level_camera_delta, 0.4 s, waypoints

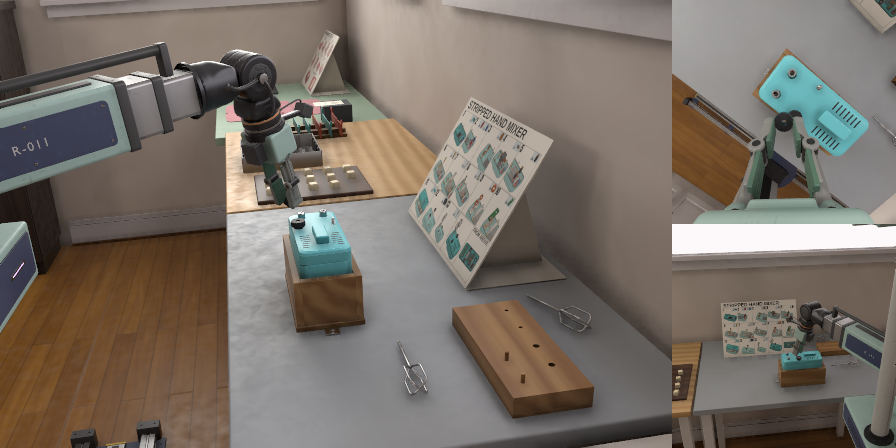R -105 371 1104, 18 96 22, 77 0 -64, 22. Base. Camera 562, -2 36 93, 100 5 0

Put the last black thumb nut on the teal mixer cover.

R575503495501411500491 B500500500
